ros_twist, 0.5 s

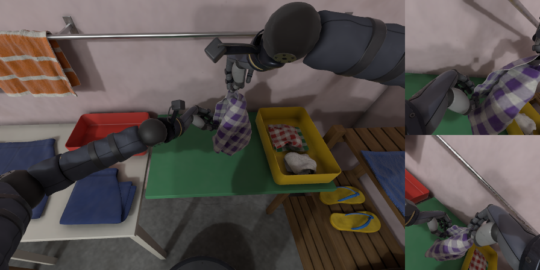R 523 -78 1133, 13 4 -99, 97 22 14, 0, tips 17 44 121, 20 57 125, 4 57 125, -12 52 122, -27 55 109. L 550 -43 970, 4 -87 -50, -100 -5 0, 17, tips 15 -32 123, 21 -63 125, 4 -65 125, -13 -62 121, -27 -64 109. Base. Head 0 50. Camera 127 0 1418, 64 0 -77, 0 -100 0

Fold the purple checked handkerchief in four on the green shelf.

right_twist: {linear: {x: 0.000, y: 0.000, z: 0.000}, angular: {x: 0.00, y: 0.00, z: 0.00}}
right_gripper: {position: 0.000}
right_thumb: {thumb_x: 0.000, thumb_y: 0.000, thumb_z: 0.000}
right_index: {index_x: 0.000, index_y: 0.000, index_z: 0.000}
right_middle: {middle_x: 0.000, middle_y: 0.000, middle_z: 0.000}
right_ring: {ring_x: 0.000, ring_y: 0.000, ring_z: 0.000}
right_little: {little_x: 0.000, little_y: 0.000, little_z: 0.000}
left_twist: {linear: {x: -0.005, y: -0.002, z: 0.001}, angular: {x: 0.00, y: 0.00, z: 0.00}}
left_gripper: {position: 0.006}
left_thumb: {thumb_x: 0.000, thumb_y: -0.009, thumb_z: 0.001}
left_index: {index_x: 0.000, index_y: 0.012, index_z: 0.001}
left_middle: {middle_x: 0.000, middle_y: 0.014, middle_z: 0.000}
left_ring: {ring_x: 0.000, ring_y: 0.011, ring_z: 0.000}
left_little: {little_x: 0.000, little_y: 0.010, little_z: 0.000}
cmd_vel: {linear: {x: 0.000, y: 0.000}, angular: {z: 0.000}}
head: {pan: 0.00, tilt: 0.00}
